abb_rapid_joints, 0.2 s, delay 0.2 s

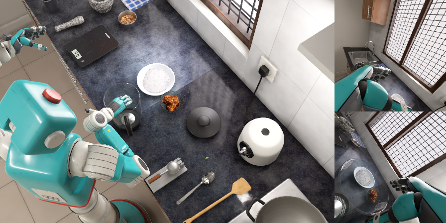R joints 11 18 -43 129 -34 -96 60, 316 -95 1074, 35 -12 -93, 85 -39 37, 63, tips 10 -8 81, 14 69 82, 3 70 83, -8 70 80, -19 69 68. L joints 103 47 -41 124 76 -90 128, 305 65 1442, 37 -85 -38, -90 -43 8, 63, tips 10 8 81, 14 -69 82, 3 -70 83, -8 -70 80, -19 -69 68. Torso joints 546. Camera -242 -423 2195, 45 12 -89, 19 -98 -4
T_ROB_R: MoveAbsJ [10.7,18.4,-43.2,128.8,-33.9,-96.2,59.9], vmax, fine, tool0;
T_ROB_R: g_MoveTo 63.4;
T_ROB_R: Set_thumb [9.8,-7.6,81.3];
T_ROB_R: Set_index [13.9,69.4,82.1];
T_ROB_R: Set_middle [2.6,69.9,82.7];
T_ROB_R: Set_ring [-8.3,70.1,80.3];
T_ROB_R: Set_little [-18.6,68.6,67.6];
T_ROB_L: MoveAbsJ [103.4,47.0,-40.6,123.5,75.5,-89.6,127.8], vmax, fine, tool0;
T_ROB_L: g_MoveTo 63.4;
T_ROB_L: Set_thumb [9.9,7.6,81.4];
T_ROB_L: Set_index [13.9,-69.4,82.1];
T_ROB_L: Set_middle [2.6,-69.7,82.7];
T_ROB_L: Set_ring [-8.3,-70.2,80.2];
T_ROB_L: Set_little [-18.6,-68.6,67.6];
Set_torso [545.5];

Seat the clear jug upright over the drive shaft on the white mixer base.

T_ROB_R: MoveAbsJ [13.5,12.8,-51.0,128.3,-39.9,-98.0,55.7], vmax, fine, tool0;
